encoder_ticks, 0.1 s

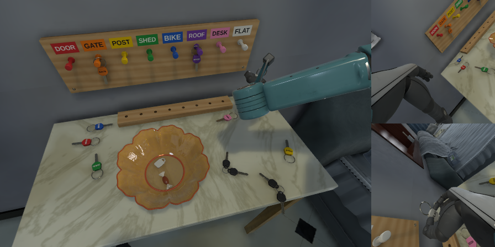R joints 113 44 -127 115 28 -94 -123, 603 -340 168, 98 -13 -16, -19 -84 -52, 11, tips 18 28 107, 18 64 108, 6 44 66. L joints 82 92 -54 122 86 -71 23, 451 400 240, -1 0 -100, -99 15 1, 96, tips 15 12 123, 21 -106 124, 4 -106 125. Torso joints 232. Base. Head -13 49. Camera 176 -17 503, 64 -14 -75, -22 -98 0
3333,2553,600,3358,2369,978,643,11,18,28,107,18,64,108,6,44,66,2985,3096,1436,3430,3025,1246,2308,96,15,12,123,21,-106,124,4,-106,125,232,0,0,2048,1905,2605

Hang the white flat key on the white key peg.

3335,2521,580,3342,2294,955,609,0,17,31,105,18,60,106,6,44,66,2984,3096,1436,3430,3025,1246,2308,96,15,12,123,21,-106,124,4,-106,125,233,0,0,2048,1905,2605
